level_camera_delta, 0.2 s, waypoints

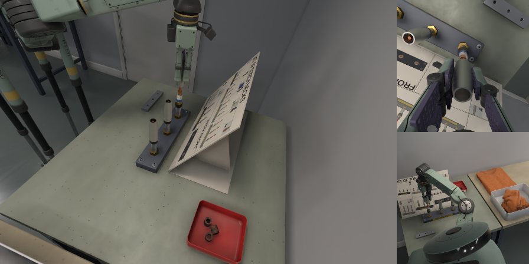R -10 316 561, 0 100 0, -15 0 99, 24. Base. Camera 526, 10 71 70, 99 -14 0

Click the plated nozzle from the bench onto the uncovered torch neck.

R500508500500500500478 B500500500
